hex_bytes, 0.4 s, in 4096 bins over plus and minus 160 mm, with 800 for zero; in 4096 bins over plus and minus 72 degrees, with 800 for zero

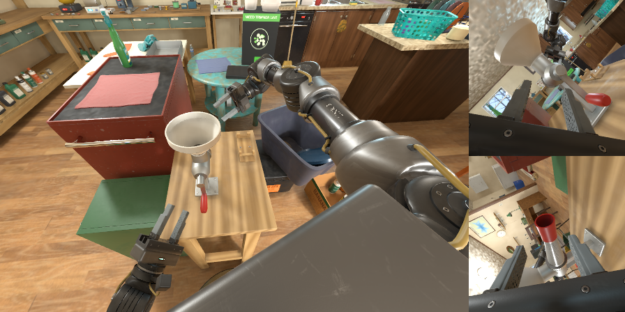R -55 415 588, -78 34 -53, 38 92 4, 62. L -153 450 185, 34 -25 91, 49 87 5, 45. Base. Head -28 50. Camera 606, 0 76 65, 100 0 0

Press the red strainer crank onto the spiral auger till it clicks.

done
